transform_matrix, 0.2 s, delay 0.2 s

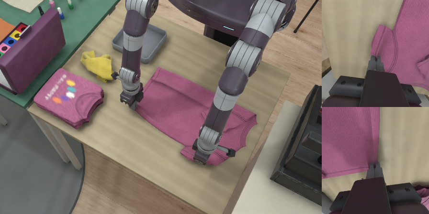R 470 -164 22, 5 0 -100, 100 1 5, 4. L 540 196 35, 5 0 -100, -100 -2 -5, 4. Base. Camera 1016 298 1300, -41 -25 -88, -51 86 0
right matrix: -0.010 0.999 0.049 0.470 1.000 0.009 0.004 -0.164 0.004 0.049 -0.999 0.022; gripper: 0.004
left matrix: 0.016 -0.999 0.046 0.540 -1.000 -0.016 -0.002 0.196 0.003 -0.046 -0.999 0.035; gripper: 0.004
base: 0.000 0.000 0.000

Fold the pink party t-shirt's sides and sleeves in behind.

right matrix: -0.009 0.990 0.139 0.458 1.000 0.009 0.004 -0.165 0.003 0.139 -0.990 0.037
left matrix: 0.016 -0.991 0.136 0.513 -1.000 -0.016 0.002 0.196 0.000 -0.136 -0.991 0.073; gripper: 0.005
